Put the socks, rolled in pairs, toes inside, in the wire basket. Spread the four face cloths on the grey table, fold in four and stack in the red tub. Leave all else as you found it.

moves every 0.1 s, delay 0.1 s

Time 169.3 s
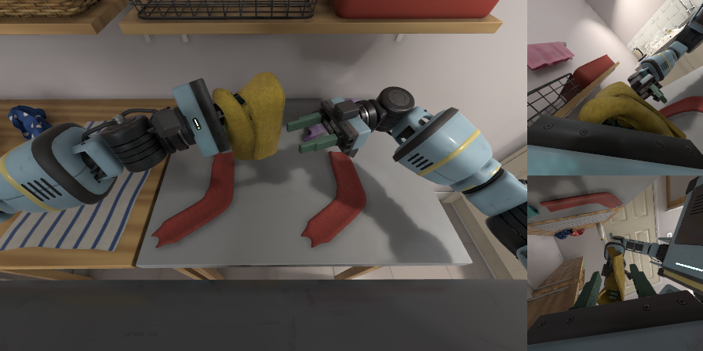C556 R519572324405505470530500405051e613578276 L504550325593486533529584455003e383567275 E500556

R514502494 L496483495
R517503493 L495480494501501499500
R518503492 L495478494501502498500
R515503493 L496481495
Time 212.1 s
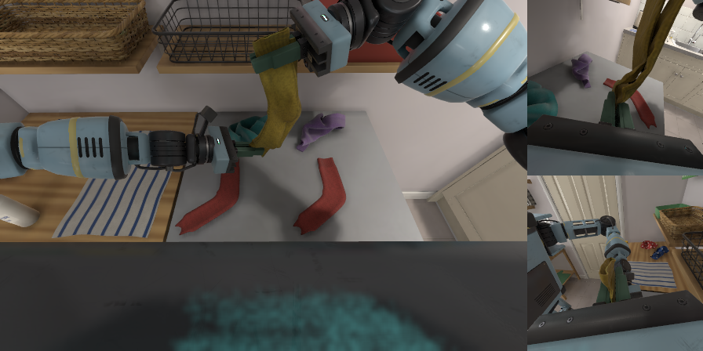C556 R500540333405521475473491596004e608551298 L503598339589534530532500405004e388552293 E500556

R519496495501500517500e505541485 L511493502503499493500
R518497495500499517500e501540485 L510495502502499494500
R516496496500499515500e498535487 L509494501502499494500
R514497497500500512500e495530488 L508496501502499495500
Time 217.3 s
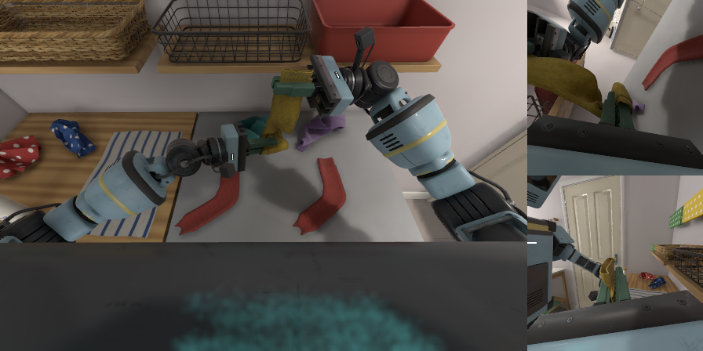C556 R508551335405483475478481596004e599587287 L511594340593518533490597477004e397593277 E500556

R499507502 L500500500459492485500
R499507502499500499500 L500500500459492485500
R498506501 L500500500461493486500
R498506502 L500500500460493485500e504506497
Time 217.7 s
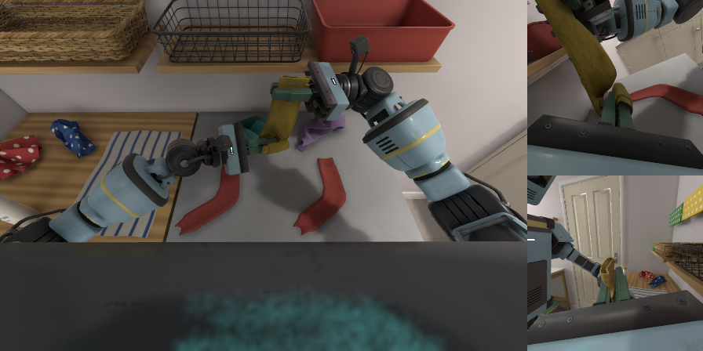C556 R508554336405483475478482596004e598588287 L511594340593517533515565426004e399596275 E500556

R499507502 L500500500460493485500
R499507502 L500501500462493486500
L500500500476495492500
R499501500
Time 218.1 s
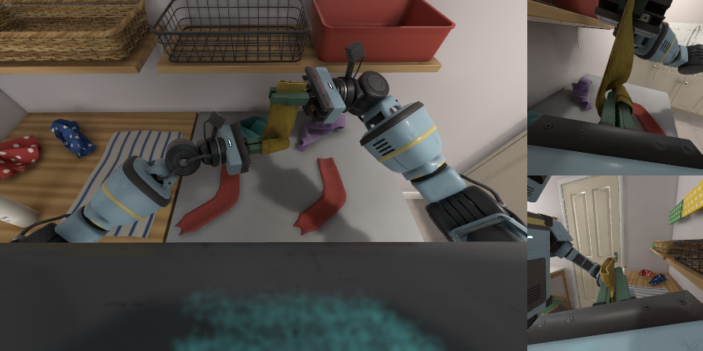C556 R507557337405483475478482596004e597589287 L511594340593517533532508406004e401599273 E500556

L500500501499500499500
hold
hold
hold
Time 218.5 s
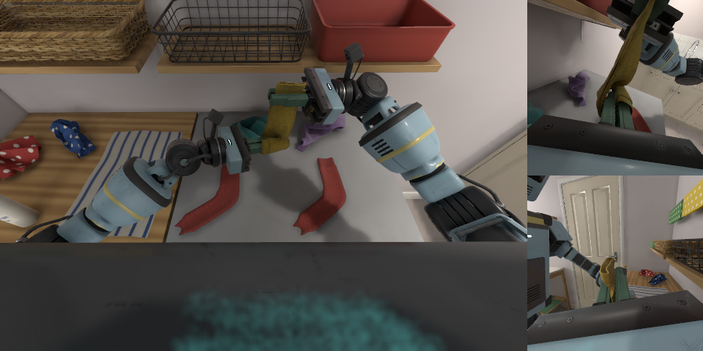C556 R507557337405483475478482596004e597589287 L511594340593517533534500406004e402600273 E500556

hold
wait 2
Le493490506
L500500499e486480512
Le484475514
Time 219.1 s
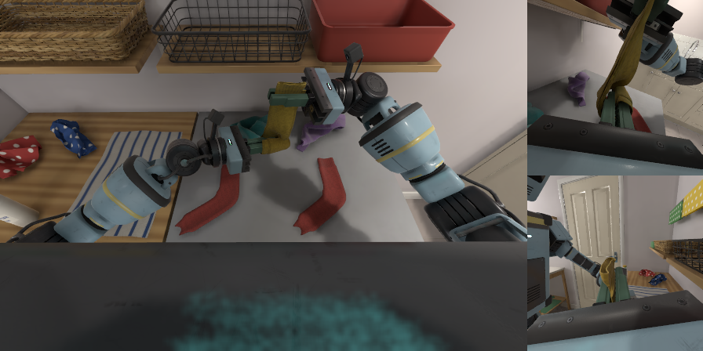C556 R507557337405483475478482596004e597589287 L511594340593517533534500406004e401598274 E500556

Le486474515
Le488473515
Le491474514
L500500500e492474514
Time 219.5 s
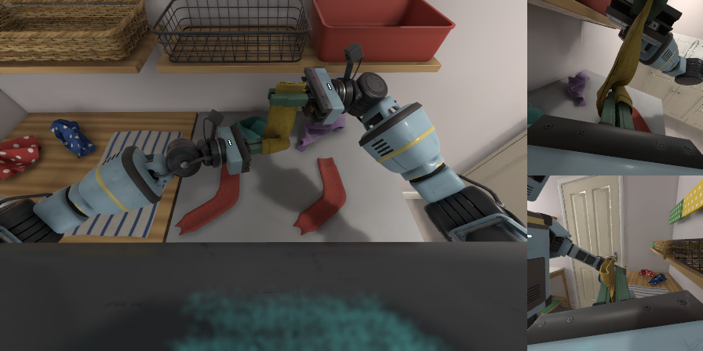C556 R507557337405483475478482596004e597589287 L511594340593517534534500406004e394587281 E500556

Le494474514
Le496474513
Le498476511
Le499480509
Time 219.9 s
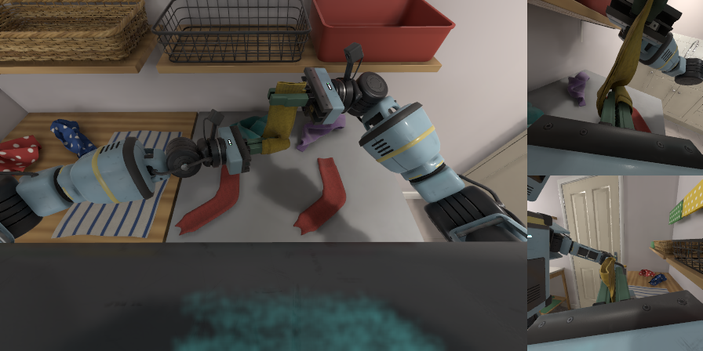C556 R507557337405483475478482596004e597589287 L511594340593517534534500406004e392576286 E500556

hold
hold
hold
hold
R500500500 L500500500495500499500
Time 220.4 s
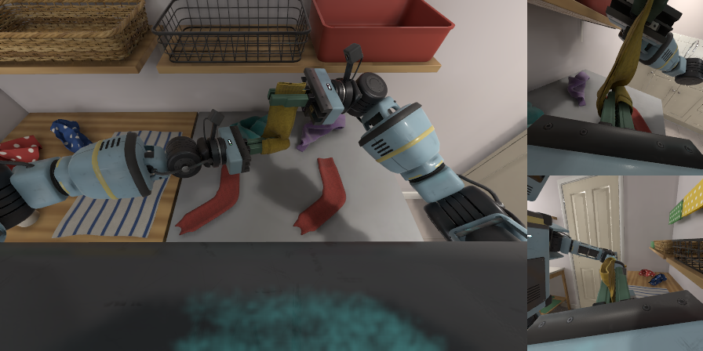C556 R507558337405483475478482596004e597589287 L511594340593517534534500406004e391571289 E500556

R500501499 L500500500491499497500
R500502499 L500500500490498496500e500505498
L500501500490498496500
R500501499501500500500 L500500500490498496500e500510496
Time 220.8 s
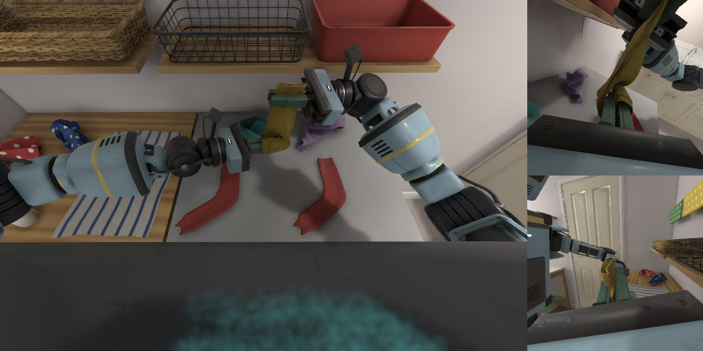C556 R507558337405483475478482596004e597589287 L511594340593518533535489407004e391570289 E500556

R500501499 L501499500490498496500
R500502500 L502500498490499496500e501487507
R500503500501500501500 L500500500483497494500e500476511
R500506499502500501500 L498501502472494491500
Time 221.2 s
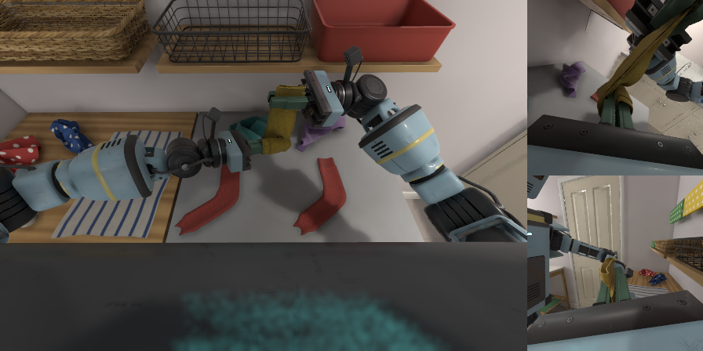C556 R507559336405483475478481596004e597590287 L511594339593517533536473411004e392570289 E500556

R499508499502501501500 L499502501464493488500
R499508499502501501500 L499500500463493486500
R499508499 L500500500462493486500
R500508499502500500500 L500500500462493486500
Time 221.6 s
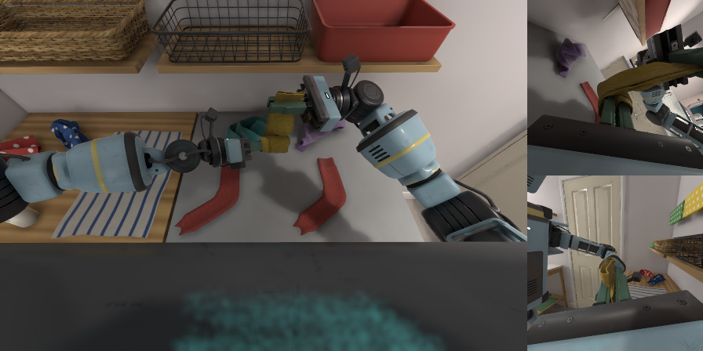C556 R506562336405483475479478595004e596592285 L511594340593518533536429439003e391567290 E500556

R500508500502500501500 L500500500462493486500
R499508500502501501500 L500500500462493486500
R499508500502501501500 L500500500462493486500
R499508500502500500500 L500500500462493486500
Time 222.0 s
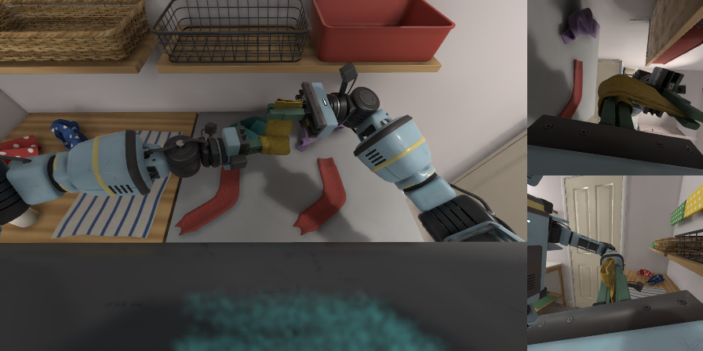C556 R506565336405483475480475595004e595593284 L511594340593518533521402493003e391568290 E500556

R499508500502500500500 L500501500462493486500
R499507500503501501500 L500500500463493486500
R499508500 L500500500462493486500
R498508500502500501500 L500500500462493486500
